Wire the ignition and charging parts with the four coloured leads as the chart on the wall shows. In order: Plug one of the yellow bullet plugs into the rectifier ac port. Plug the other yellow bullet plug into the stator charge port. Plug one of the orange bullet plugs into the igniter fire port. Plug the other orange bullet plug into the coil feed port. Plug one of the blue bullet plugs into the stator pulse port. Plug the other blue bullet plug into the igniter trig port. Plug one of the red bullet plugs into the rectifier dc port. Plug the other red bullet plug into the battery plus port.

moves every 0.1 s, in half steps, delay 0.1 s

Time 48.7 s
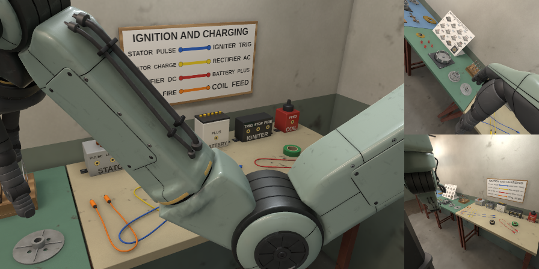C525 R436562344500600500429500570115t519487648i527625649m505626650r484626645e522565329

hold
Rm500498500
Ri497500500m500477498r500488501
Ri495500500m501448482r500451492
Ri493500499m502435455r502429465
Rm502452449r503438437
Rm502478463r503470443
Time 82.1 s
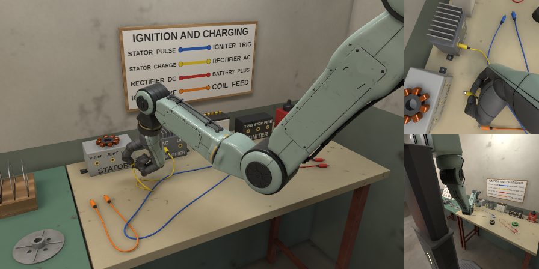C525 R448628468427568508567570523000t522543627i525566630m508554576r487552567e537587401

R495504513486492497500
R492508521480486496500
R492510529477482493500
R492510529473480493500
R490506529475482493500
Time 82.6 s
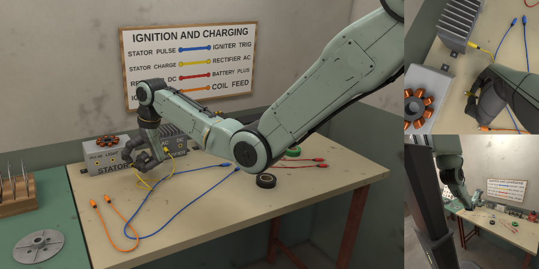C525 R447631472430570488568571519000t522543627i525566630m508554576r487552567e532581410

R490504529481486492500
R491502525489490494500
R492500519495496497500
R493500515
R493498515
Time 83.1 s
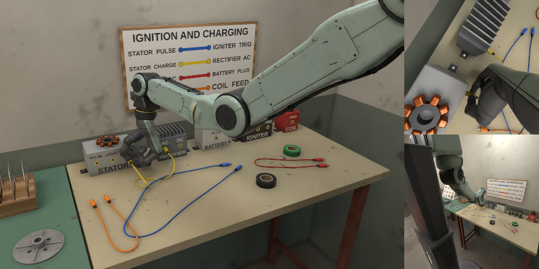C525 R444632478435571472569570516000t522543627i525566630m508554576r487552567e523566424

R493498515498502500500
R491496515498504500500
R491496515498504500500
R491496515
R491498516500502500500
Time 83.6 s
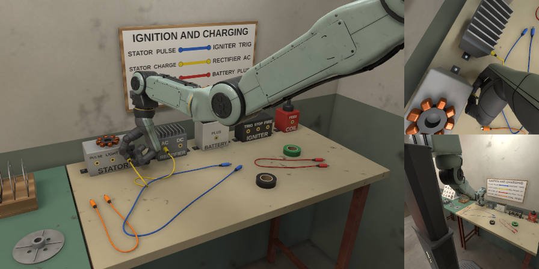C525 R443631480435571471570570513000t522544627i525567630m508554576r487552567e520561428

hold
R493496515t505523486
hold
hold
hold
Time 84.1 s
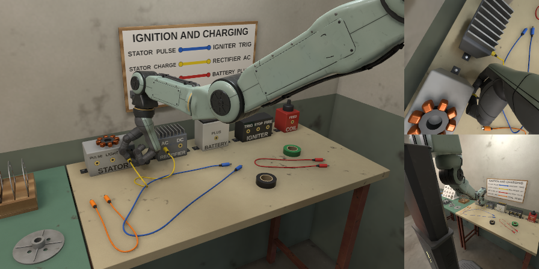C525 R443632481435571472571570512000t520544627i525567631m508554576r487552567e520560429

R494496509502496500500
R495498507504496501500
R491498506
R488496510498502500500
R490494510
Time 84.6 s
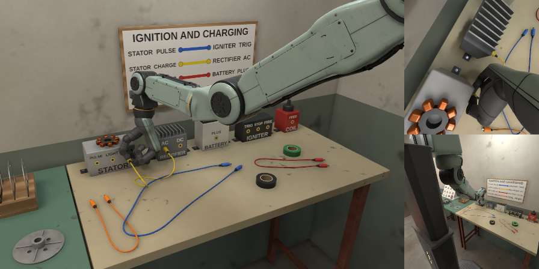C525 R443632481435571472571570514000t520544627i525567631m508554576r487552567e520561428

R491492513
R493492513
R495494513
R495496513
R493500513
